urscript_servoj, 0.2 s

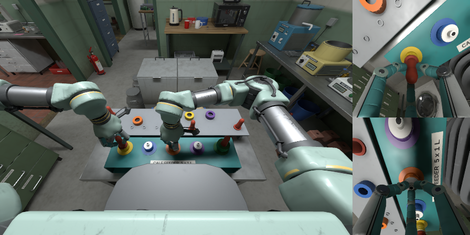R joints 85 11 -92 119 -131 110 111, 352 17 138, 0 0 -100, -78 63 0, 11, tips 0 -14 146, 13 7 147, -11 7 147. L joints 107 56 -114 136 -117 91 -48, 350 248 167, 0 0 -100, -15 -99 0, 21, tips 0 20 146, 15 -10 146, -14 -9 147. Torso joints 370. Base. Head 0 50. Camera 103 2 620, 64 0 -77, 0 -100 0
servoj([1.4788, 0.1937, -1.6030, 2.0698, -2.2935, 1.9125, 1.9406]) # right
rq_move(234) # right
set_thumb([0.000, -0.014, 0.146]) # right
set_index([0.013, 0.007, 0.147]) # right
set_middle([-0.011, 0.007, 0.147]) # right
servoj([1.8759, 0.9829, -1.9942, 2.3753, -2.0450, 1.5890, -0.8376]) # left
rq_move(218) # left
set_thumb([0.000, 0.020, 0.146]) # left
set_index([0.015, -0.010, 0.146]) # left
set_middle([-0.014, -0.009, 0.147]) # left
set_torso([0.370])
set_base([0.000, 0.000, 0.0000])
set_head([0.0015, 0.8730])

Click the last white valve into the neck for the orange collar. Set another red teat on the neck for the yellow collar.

servoj([1.5038, 0.1961, -1.5868, 2.0748, -2.2655, 1.9230, 1.9177]) # right
rq_move(220) # right
set_thumb([0.000, -0.019, 0.146]) # right
set_index([0.018, 0.010, 0.146]) # right
set_middle([-0.016, 0.010, 0.146]) # right
servoj([1.8848, 0.9828, -1.9630, 2.3752, -2.0308, 1.6291, -0.6983]) # left
rq_move(202) # left
set_thumb([0.000, 0.026, 0.146]) # left
set_index([0.020, -0.012, 0.146]) # left
set_middle([-0.020, -0.012, 0.147]) # left
set_base([0.000, 0.000, 0.0003])
